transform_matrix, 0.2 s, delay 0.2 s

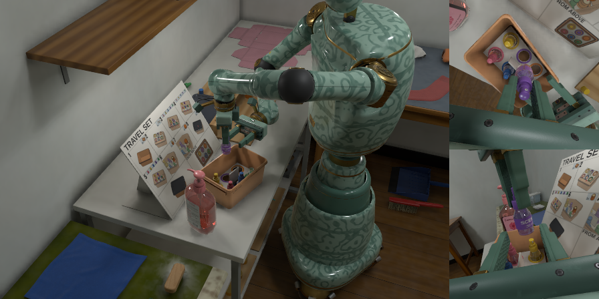R 458 106 941, 71 70 -1, 70 -71 -2, 47. L 492 139 986, -2 0 -100, -20 -98 0, 22. Base. Camera 646 1317 1898, -10 -77 -63, -99 14 -2
right matrix: 0.017 0.703 0.711 0.458 -0.008 -0.711 0.704 0.106 1.000 -0.018 -0.006 0.941; gripper: 0.047
left matrix: 0.981 -0.196 -0.019 0.492 -0.195 -0.981 0.003 0.139 -0.020 0.001 -1.000 0.986; gripper: 0.022
base: 0.000 0.000 0.000

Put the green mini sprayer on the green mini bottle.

right matrix: 0.258 0.627 0.735 0.444 -0.131 -0.731 0.669 0.029 0.957 -0.268 -0.107 0.932
left matrix: 0.999 0.049 -0.014 0.491 0.049 -0.999 0.001 0.140 -0.014 -0.002 -1.000 0.975; gripper: 0.000
